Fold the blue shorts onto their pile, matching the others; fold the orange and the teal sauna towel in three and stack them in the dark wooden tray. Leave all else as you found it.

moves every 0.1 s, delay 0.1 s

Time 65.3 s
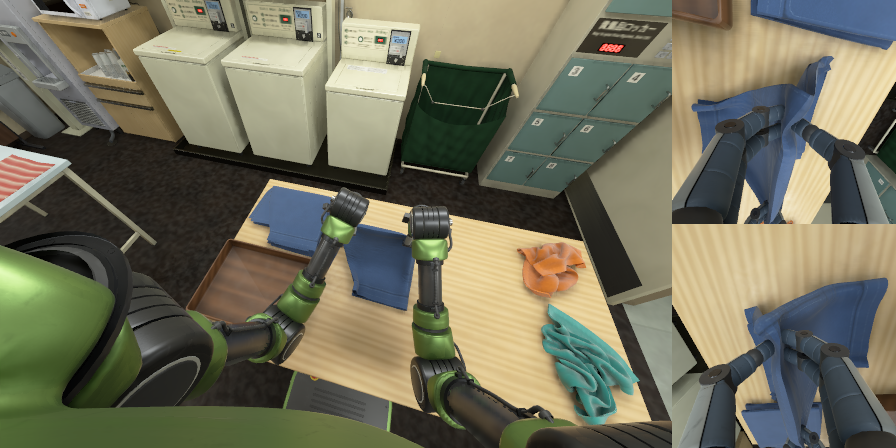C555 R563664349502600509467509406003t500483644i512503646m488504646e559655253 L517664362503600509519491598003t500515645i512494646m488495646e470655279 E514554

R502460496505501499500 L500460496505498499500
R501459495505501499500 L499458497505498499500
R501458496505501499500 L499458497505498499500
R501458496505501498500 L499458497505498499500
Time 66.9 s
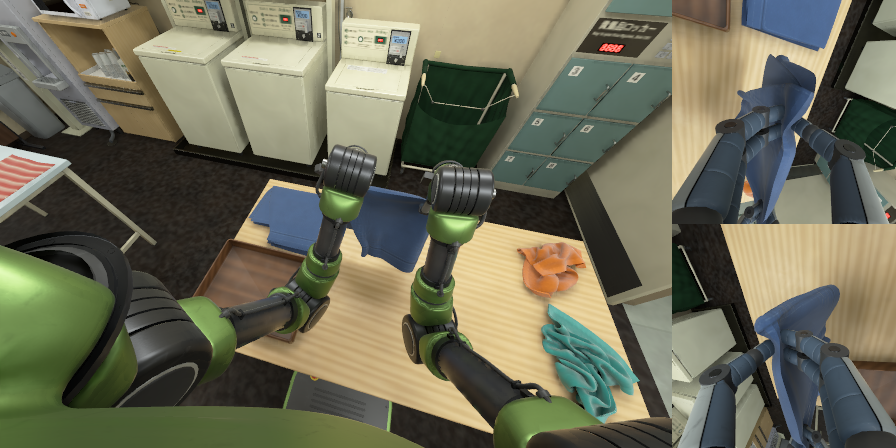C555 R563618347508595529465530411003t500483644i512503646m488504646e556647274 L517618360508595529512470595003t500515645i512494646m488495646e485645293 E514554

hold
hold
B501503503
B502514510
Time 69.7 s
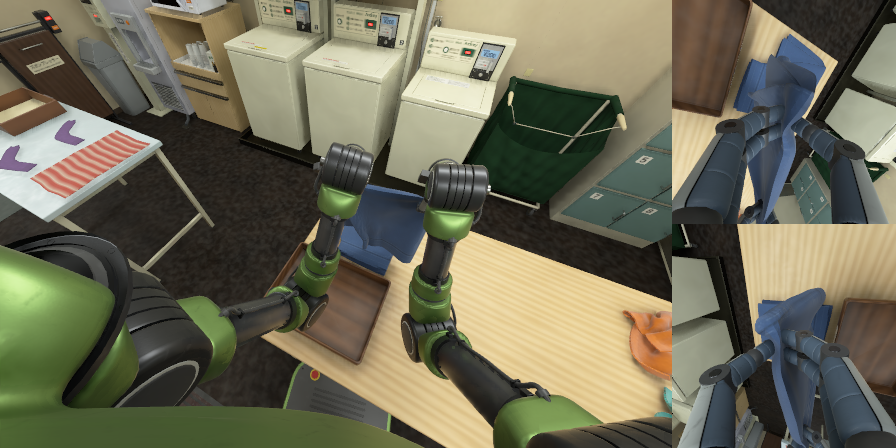C554 R562618350508595529465530411003t500483644i512503646m488504646e554646277 L515618363508595530512470595003t500515645i512494646m488495646e482645297 E514554

hold
hold
hold
hold
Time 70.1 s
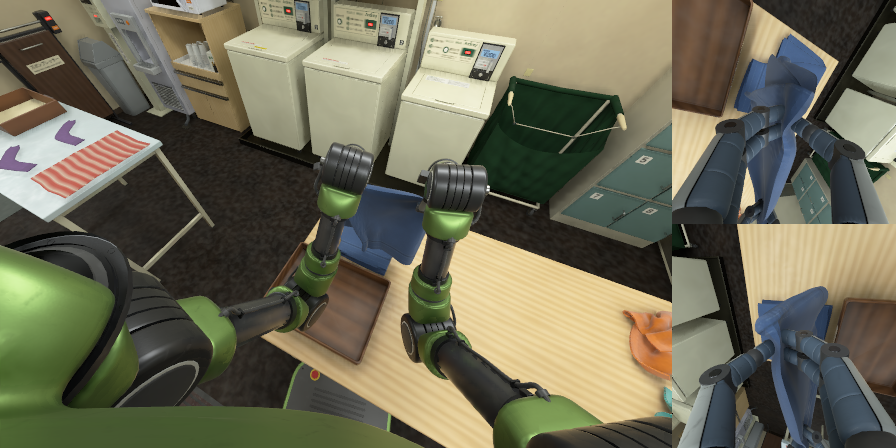C554 R561618350508595529465530411003t500483644i512503646m488504646e554646277 L515618362508595529512470595003t500515645i512494646m488495646e482645297 E514554

hold
hold
hold
hold
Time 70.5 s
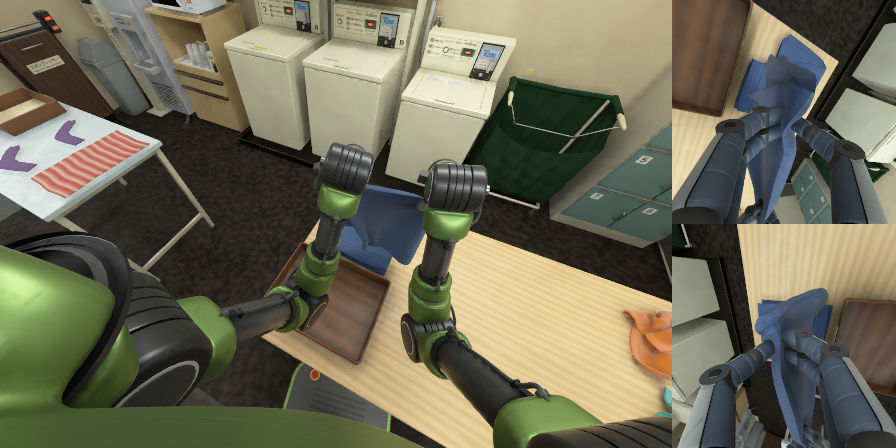C554 R561618350508595529465530411003t500483644i512503646m488504646e554646277 L515618362508595529512470595003t500515645i512494646m488495646e482645297 E514554

hold
hold
hold
hold
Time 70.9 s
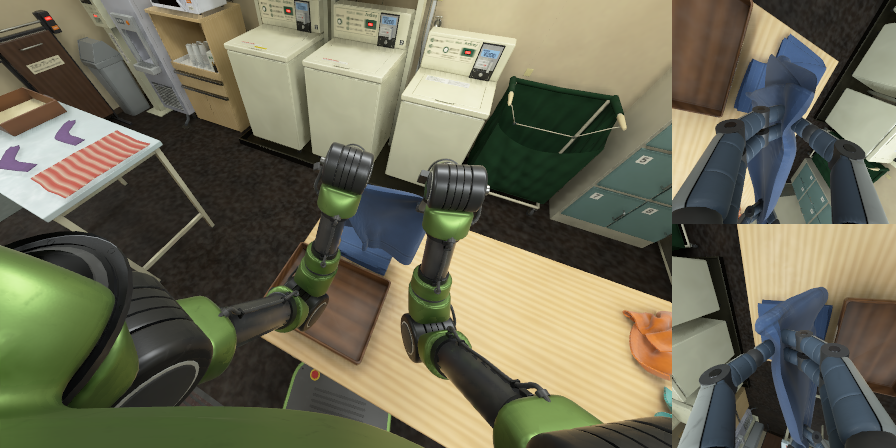C554 R561618350508595529465530411003t500483644i512503646m488504646e554646277 L515618362508595529512470595003t500515645i512494646m488495646e482645297 E514554

hold
hold
hold
hold
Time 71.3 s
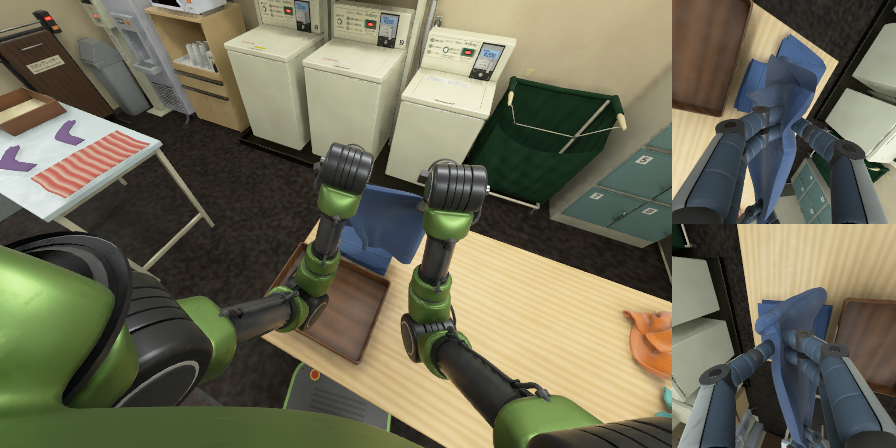C554 R561618350508595529465530411003t500483644i512503646m488504646e554646277 L515618362508595529512470595003t500515645i512494646m488495646e482645297 E514554

hold
hold
hold
hold
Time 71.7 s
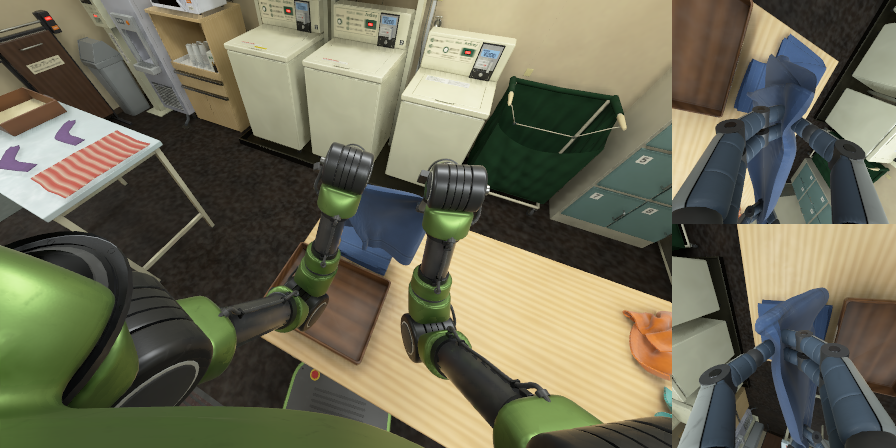C554 R561618350508595529465530411003t500483644i512503646m488504646e554646277 L515618362508595529512470595003t500515645i512494646m488495646e482645297 E514554

hold
hold
hold
hold
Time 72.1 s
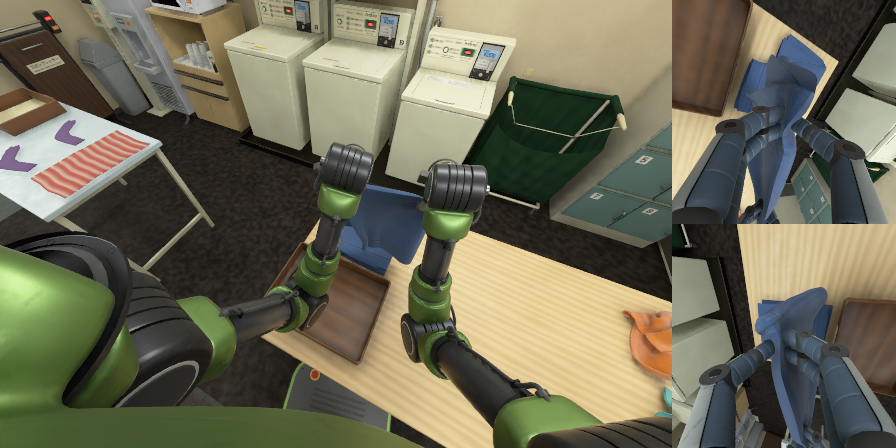C554 R561618350508595529465530411003t500483644i512503646m488504646e554646277 L515618362508595529512470595003t500515645i512494646m488495646e482645297 E514554

hold
hold
hold
hold
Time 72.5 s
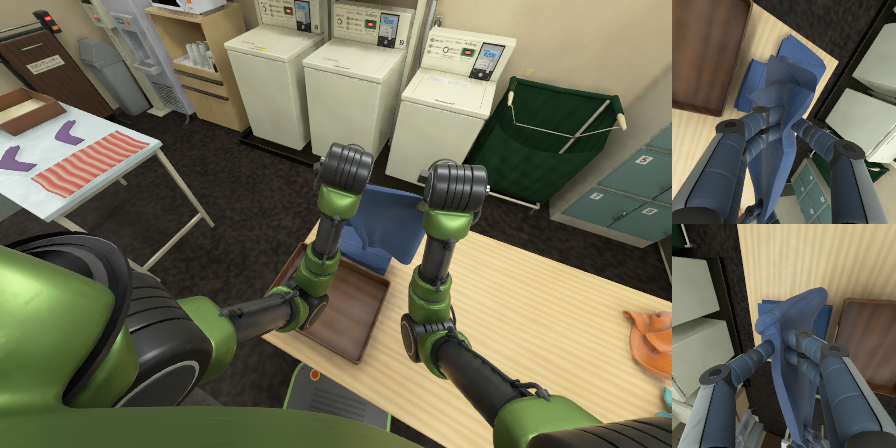C554 R561618350508595529465530411003t500483644i512503646m488504646e554646277 L515618362508595529512470595003t500515645i512494646m488495646e482645297 E514554

hold
hold
hold
hold
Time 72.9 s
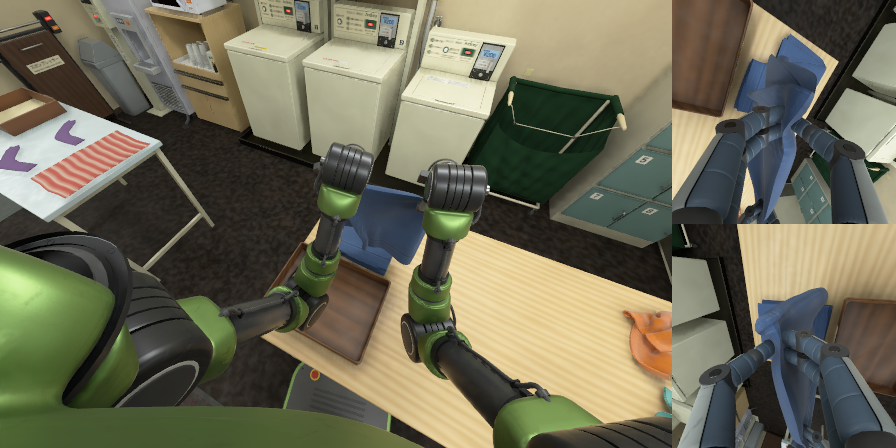C554 R561618350508595529465530411003t500483644i512503646m488504646e554646277 L515618362508595529512470595003t500515645i512494646m488495646e482645297 E514554

hold
hold
hold
hold
hold
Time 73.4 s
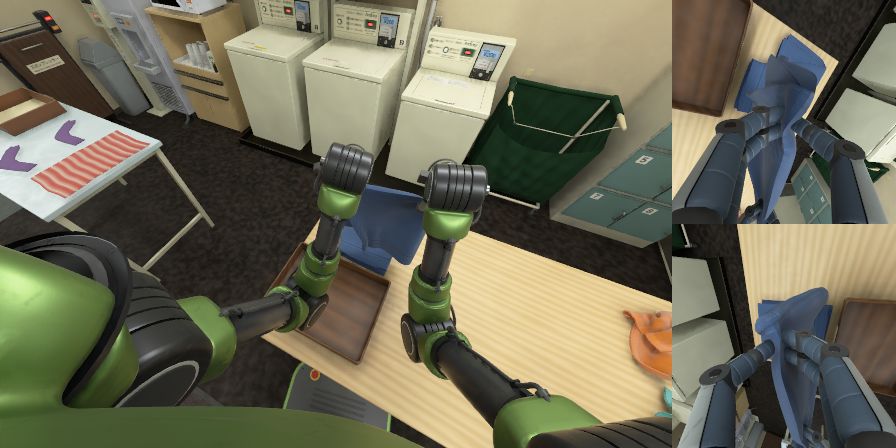C554 R561618350508595529465530411003t500483644i512503646m488504646e554646277 L515618362508595529512470595003t500515645i512494646m488495646e482645297 E514554

hold
hold
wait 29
R495499499 L495499502
R488499498500501500500 L489499504
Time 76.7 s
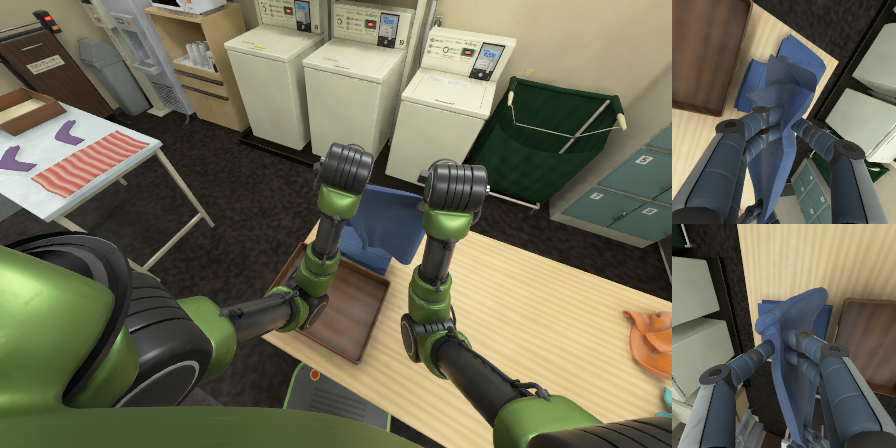C554 R561618350508595529465530411003t500483644i512503646m488504646e554646277 L515618362508595529512470595003t500515645i512494646m488495646e482645297 E514554

R480500498500502499500 L482500508500501499500
R473501498500503499500 L476501510
R468503498499503499500 L472503512499501498500
R466504498499503499500 L471505512499501498500
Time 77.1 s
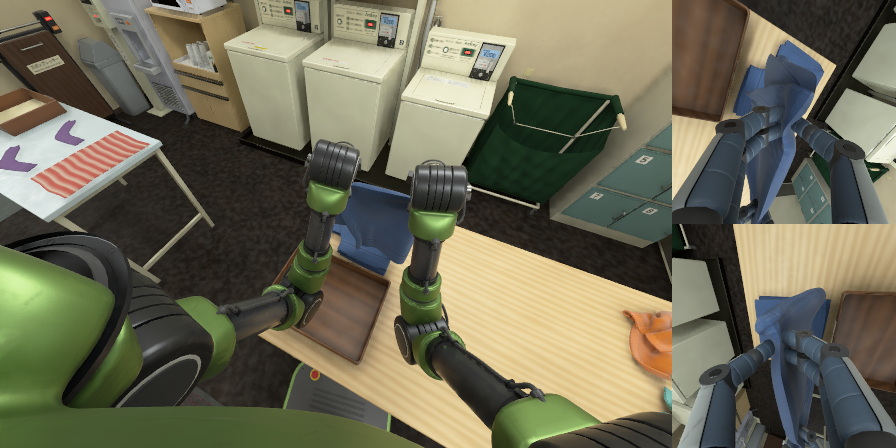C554 R554619350509595529463530412003t500483644i512503646m488504646e550646277 L509619366509595529513470595003t500515645i512494646m488495646e479646298 E514554

R468506497499504499500 L473507512499502498500
R472508497500504499500 L476508510
R478510497500504499500 L481510507499502499500
R484512497499504499500 L486512504
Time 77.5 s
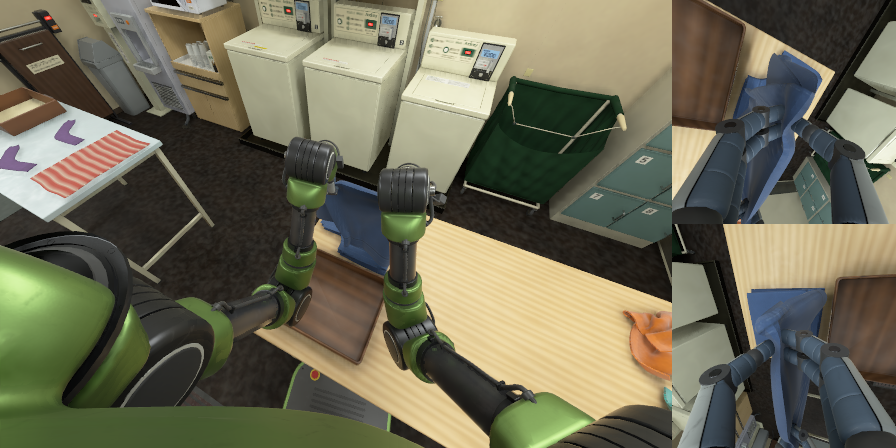C554 R543621349512596527459530414003t500483644i512503646m488504646e545646275 L501621370512596527514471595003t500515645i512494646m488495646e473647299 E514554

R491516496 L492516502499501499500
R496520496498502500500 L496519500498501500500
R500525496497501501500 L499523499498500501500
R502527498 L500526499497500501500
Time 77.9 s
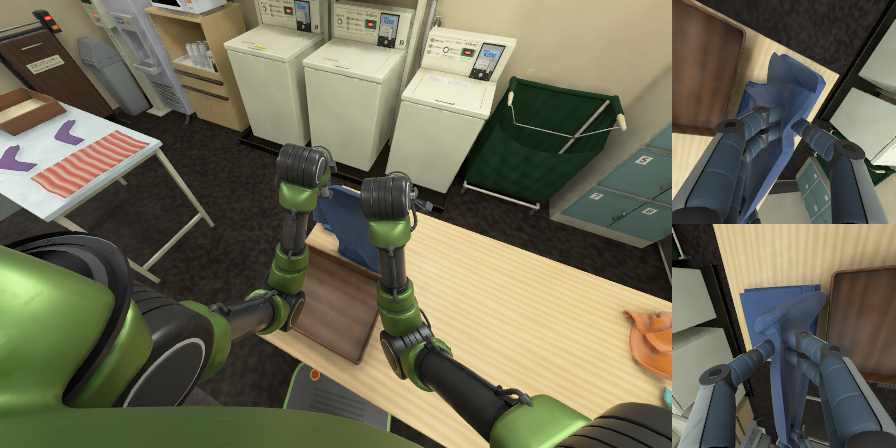C554 R540628349513596525457528414003t500483644i512503646m488504646e543648272 L498627371513596525516473595003t500515645i512494646m488495646e469649297 E514554

R504527503498500501500 L503527503
R506525508498500501500 L505525508498500501500
R509523514498500501500 L508522514
R511522518498500501500 L510521519498499501500
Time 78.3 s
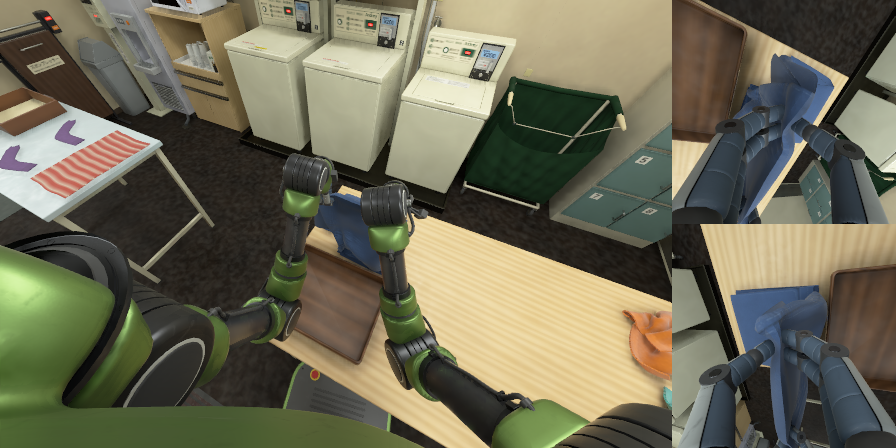C554 R541637351512597522456525414003t500483644i512503646m488504646e545650268 L499637373512597522517476596003t500514645i512494646m488495646e467652292 E514554

R512521520498500501500 L511521521
R512520520 L511520521499500501500
R511520519499500501500 L510520519499500501500
R511520518499500501500 L509519518499500501500
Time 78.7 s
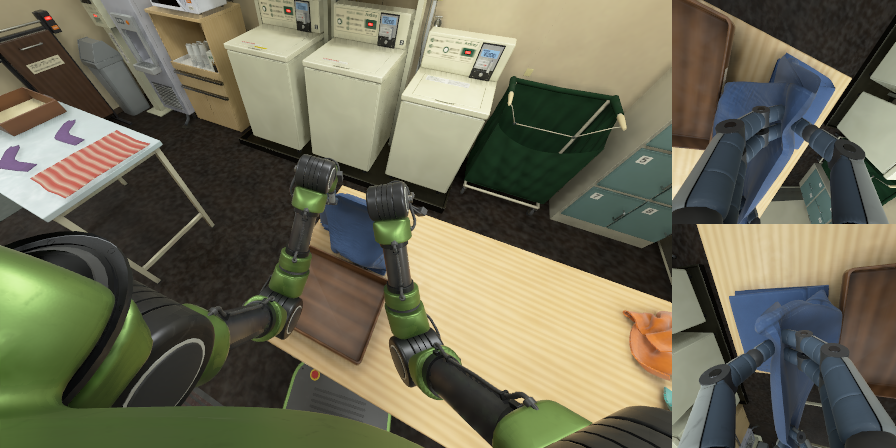C554 R544644358511597520456523413003t500483644i512503646m488504646e548650268 L502645380511598520517479596003t500514645i512494646m488495646e467651293 E514554

R511520517499500501500 L509519518
R511520517499500501500 L510519518499500501500
R510518516499500501500 L509518516
R509516514499500501500 L508516514499499501500
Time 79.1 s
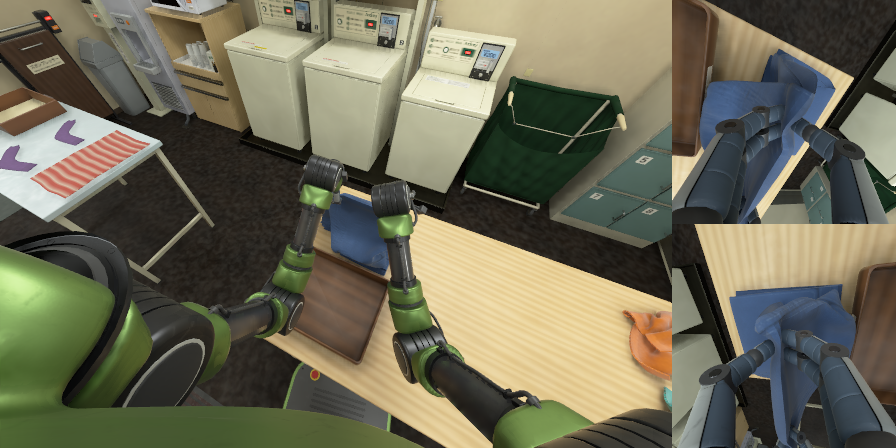C554 R548652364510598518456521413003t500483644i512503646m488504646e550650269 L506652387509598518517481597003t500514645i512494646m488495646e468650295 E514554

R508512511 L506512511
R506509507 L505508508
R504505504 L503504504
hold
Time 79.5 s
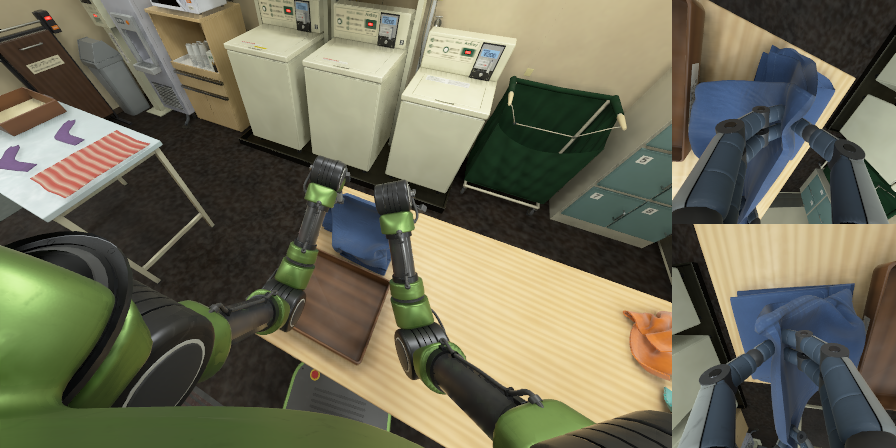C554 R550656368509598517456519412003t500483644i512503646m488504646e551649270 L508656390509598517516482597003t500514645i512494646m488495646e469649296 E514554

hold
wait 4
R501495497 L499495498
R500491495 L499491497
R499484493 L497484494501500500500
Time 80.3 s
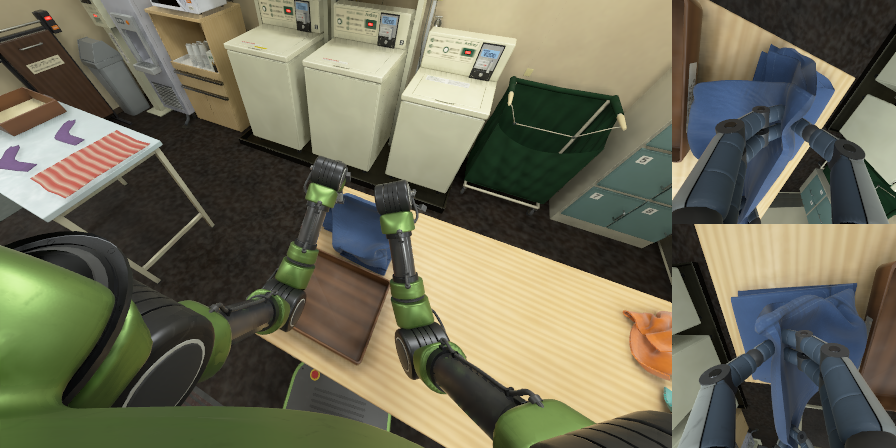C554 R550656369509598517456520413003t500483644i512503646m488504646e551649270 L508656391509598517516482597003t500514645i512494646m488495646e469649297 E514554

R498479491501500500500 L496479492
R496474488 L495473489501500499500
R495471486501500499500 L494470487501500499500
R494469484501500499500 L493468486502500499500
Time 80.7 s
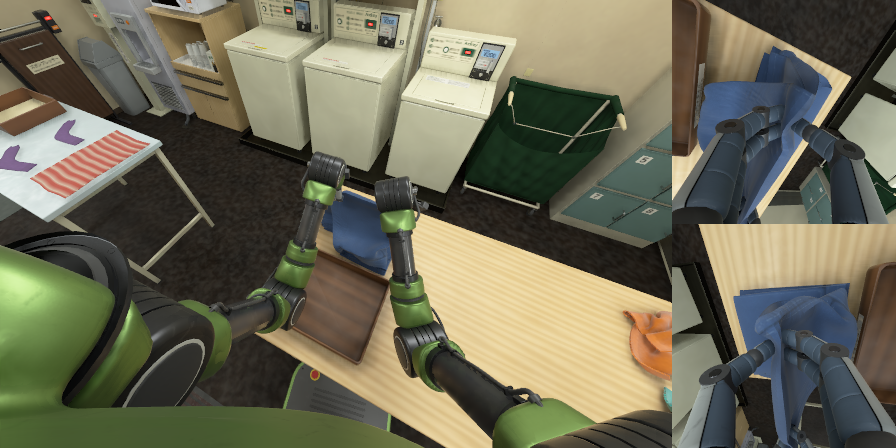C554 R549650366509598518456520413003t500483644i512503646m488504646e550649271 L507650388509598518517481597003t500514645i512494646m488495646e469649297 E514554

R494469484502501499500 L493468485
R494469483502501499500 L493468484502500500500
R493468482502500499500 L492467483502499499500
R493467481502500498500 L492466481503499499500
